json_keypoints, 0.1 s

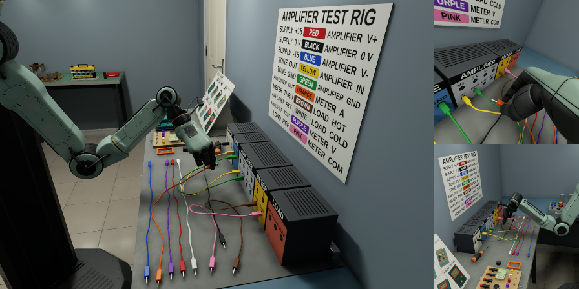R 535 346 113, 17 26 -95, 85 -53 0, 0, tips 20 44 148, 22 68 151, 8 54 76, -13 51 68. Base. Camera 944 -334 576, -44 78 -44, 87 49 1
{"arm": {"points": [515.2, 315.4, 227.4, 526.6, 351.6, 113.1, 543.5, 340.9, 113.2], "thumb": [19.6, 43.5, 148.1], "index": [21.5, 68.5, 150.6], "middle": [8.2, 53.6, 76.2], "ring": [-13.4, 51.3, 67.6]}, "base": [0.0, 0.0, 0.000]}

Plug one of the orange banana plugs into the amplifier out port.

{"arm": {"points": [545.2, 315.1, 209.1, 561.9, 350.0, 95.1, 577.2, 336.4, 95.0], "thumb": [22.5, 62.1, 141.5], "index": [24.8, 49.3, 143.6], "middle": [8.1, 53.4, 76.7], "ring": [-13.4, 50.5, 68.3]}, "base": [0.1, 0.0, 0.000]}
